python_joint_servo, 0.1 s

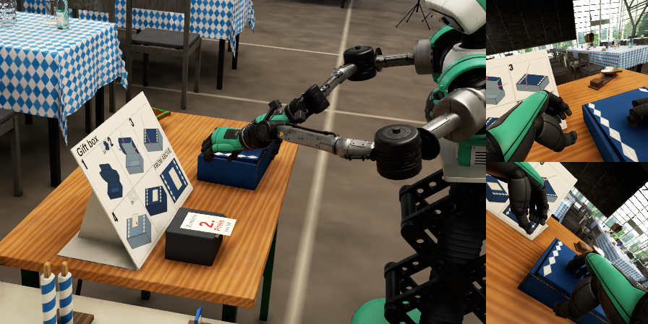R joints 83 15 -91 91 27 -79 87, 573 49 92, 20 -1 -98, 98 -5 20, 66, tips 15 8 124, 21 89 125, 4 90 124, -13 86 122, -27 87 109. L joints 75 55 -78 89 66 -24 47, 654 180 121, 22 -50 -84, -97 1 -25, 30, tips 14 -24 125, 21 -69 126, 4 -69 125, -13 -70 122, -27 -72 110. Torso joints 234. Base. Camera 337 1753 811, 15 -90 -40, -98 -19 8
right.servo_j([1.447, 0.266, -1.588, 1.590, 0.472, -1.384, 1.512])
right.gripper.move(0.066)
right.move_thumb(0.015, 0.008, 0.124)
right.move_index(0.021, 0.089, 0.125)
right.move_middle(0.004, 0.090, 0.124)
right.move_ring(-0.013, 0.086, 0.122)
right.move_little(-0.027, 0.087, 0.109)
left.servo_j([1.303, 0.965, -1.369, 1.552, 1.159, -0.415, 0.814])
left.gripper.move(0.030)
left.move_thumb(0.014, -0.024, 0.125)
left.move_index(0.021, -0.069, 0.126)
left.move_middle(0.004, -0.069, 0.125)
left.move_ring(-0.013, -0.070, 0.122)
left.move_little(-0.027, -0.072, 0.110)
torso.move(0.234)
base.move(0.000, 0.000, 0.000)

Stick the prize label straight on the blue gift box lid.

right.servo_j([1.430, 0.260, -1.589, 1.568, 0.478, -1.370, 1.507])
right.gripper.move(0.065)
right.move_thumb(0.015, 0.007, 0.124)
right.move_index(0.021, 0.086, 0.125)
right.move_middle(0.004, 0.090, 0.125)
right.move_little(-0.027, 0.088, 0.109)
left.servo_j([1.216, 1.023, -1.316, 1.560, 0.911, -0.229, 0.815])
left.move_thumb(0.015, -0.024, 0.125)
left.move_little(-0.027, -0.071, 0.109)
